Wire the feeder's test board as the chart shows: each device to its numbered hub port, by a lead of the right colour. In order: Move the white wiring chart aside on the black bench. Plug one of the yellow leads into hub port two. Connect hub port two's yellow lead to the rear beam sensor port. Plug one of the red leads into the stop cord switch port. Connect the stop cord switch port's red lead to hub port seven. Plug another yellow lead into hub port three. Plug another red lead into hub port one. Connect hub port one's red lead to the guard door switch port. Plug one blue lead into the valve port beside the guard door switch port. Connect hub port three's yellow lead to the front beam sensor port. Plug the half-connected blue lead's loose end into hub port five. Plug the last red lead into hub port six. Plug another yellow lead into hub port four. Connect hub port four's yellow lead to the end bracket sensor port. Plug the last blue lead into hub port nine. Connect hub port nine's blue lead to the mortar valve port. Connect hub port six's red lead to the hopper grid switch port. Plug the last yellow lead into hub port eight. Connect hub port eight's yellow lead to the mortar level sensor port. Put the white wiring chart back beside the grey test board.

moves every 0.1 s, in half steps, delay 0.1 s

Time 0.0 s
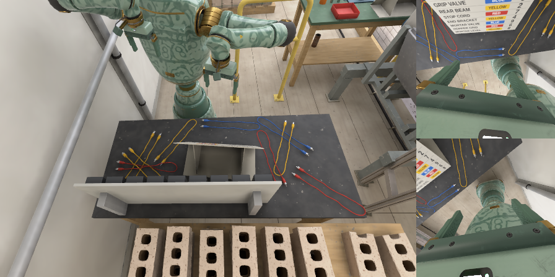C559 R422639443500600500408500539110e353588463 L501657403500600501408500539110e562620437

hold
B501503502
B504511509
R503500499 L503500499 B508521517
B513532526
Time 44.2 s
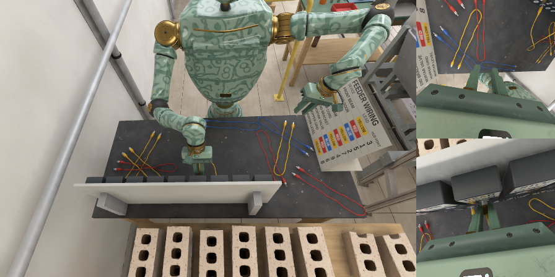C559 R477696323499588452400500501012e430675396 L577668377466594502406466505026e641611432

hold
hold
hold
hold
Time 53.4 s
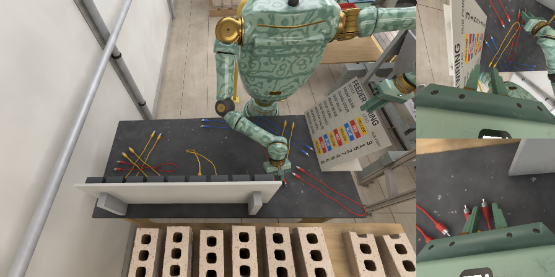C559 R564742327508586450401499483029e505683401 L640668377466594502406466505026e704611433

hold
R499506502503500499471
hold
hold
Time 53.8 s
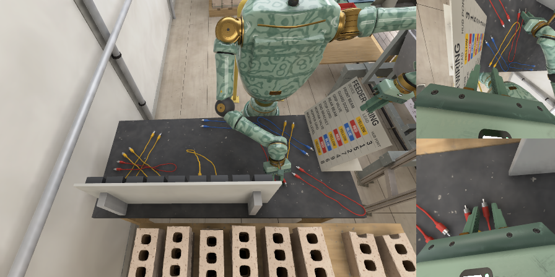C559 R564742327508586450401500483013e505683401 L640668377466594502406466505026e704611433

R502506501500500500500
hold
hold
hold
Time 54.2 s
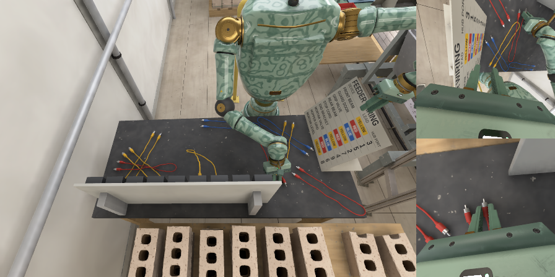C559 R564742327508586450401500483013e505683401 L640668377466594502406466505026e704611433

hold
hold
hold
hold
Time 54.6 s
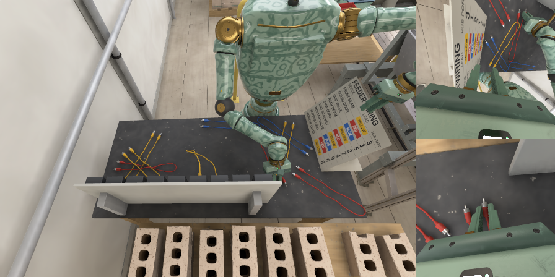C559 R564742327508586450401499483013e505683401 L640668377466594502406466505026e704611433

R502496501
R500482500
R496458500
R488440503
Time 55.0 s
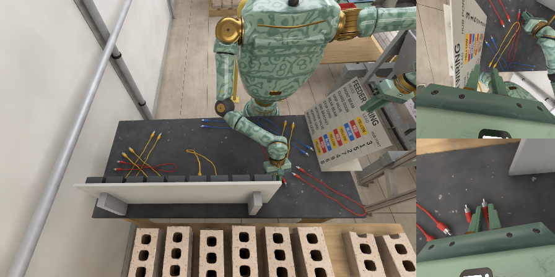C559 R564741327508587451401500483013e504683401 L641668377466594502406466505026e704611433

R466432507500504500500
R443434510502506501500
R422436514504506502500e430486505
R408440517504508502500e422482510
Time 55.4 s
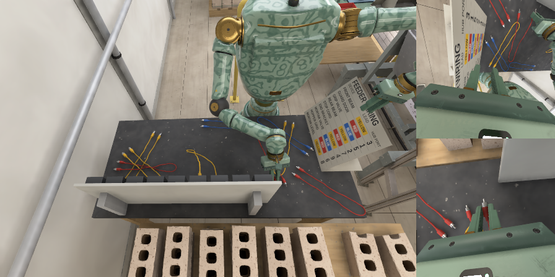C559 R558728329508587451401500485013e497682401 L641668377466594502406466505026e704611433

R399440517502510501500
R399442517502510501500
R399444517504508500500
R397444516502506501500
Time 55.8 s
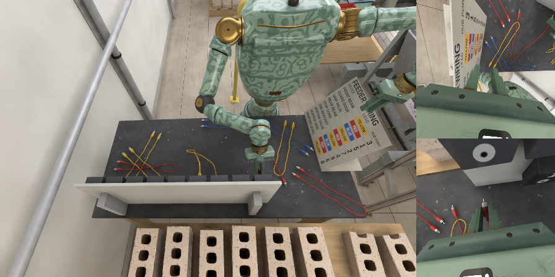C559 R538715332504587451400500491013e480678404 L640668377466594502406466505026e704611433

R398446515499504502500
R394446513497504501500
R394450513496502500500
R394450513494500499500
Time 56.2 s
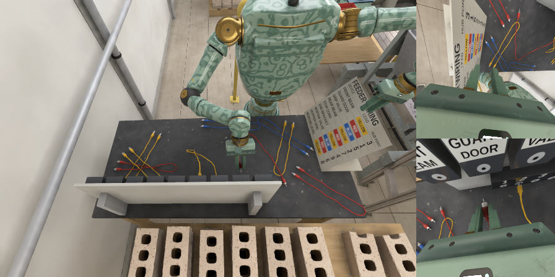C559 R517704335502587451400500494013e464672410 L640668377466594502406466505026e704611433

R394452513494500499500
R392456512496500500500
R392466512
R392480512498502499500
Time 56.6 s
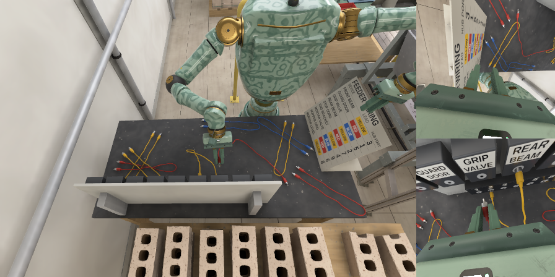C559 R494695337503585448400500495013e449662422 L640668377466594502406466505026e704611433

R390496513500506500500
R389506511504506502500
R398512504504506502500
R412512492504506500500
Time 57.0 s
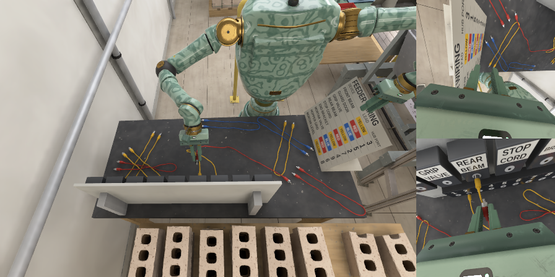C559 R471693340501586449400500497013e439653433 L640668377466594502406466505026e704611433

R440512472
R467508455502504501500
R488506458
R496502468
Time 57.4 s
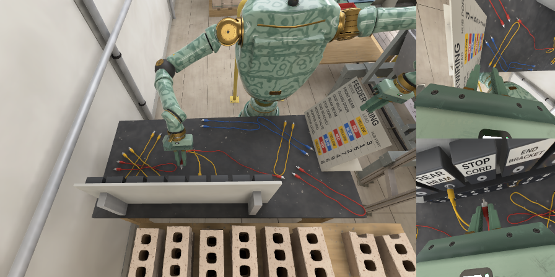C559 R458696334500587451400501500013e440653432 L640668377466594502406466505026e704611433

R501500483
hold
hold
hold
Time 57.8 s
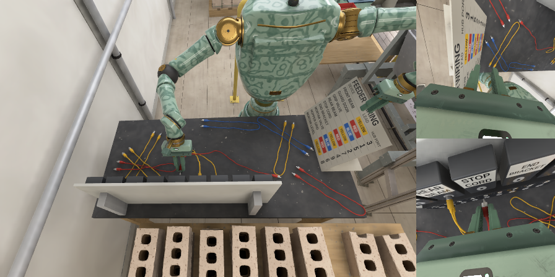C559 R457696330499587451400500501013e442655428 L640668377466594502406466505026e704611433

hold
hold
hold
hold
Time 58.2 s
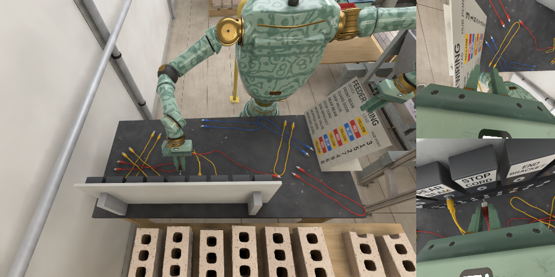C559 R457696330499587451400500501013e442655428 L640668377466594502406466505026e704611433

hold
hold
hold
hold
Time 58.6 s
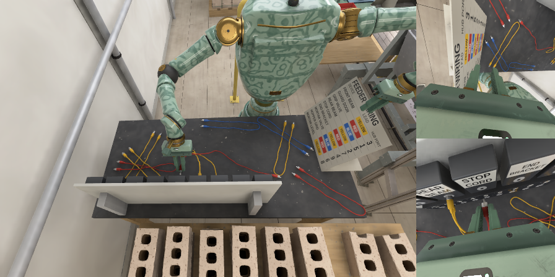C559 R457696330499587451400500501013e442655428 L640668377466594502406466505026e704611433

hold
hold
hold
R499502493
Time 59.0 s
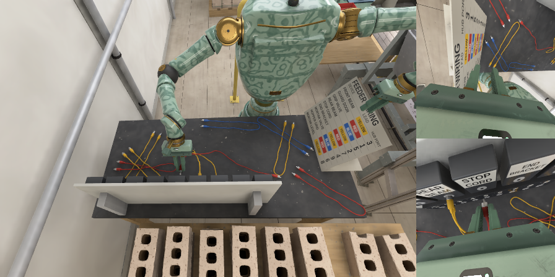C559 R457696330499587451400500501013e442655428 L640668377466594502406466505026e704611433

R499504487503500499500
R500502480
R501500477
R500500476
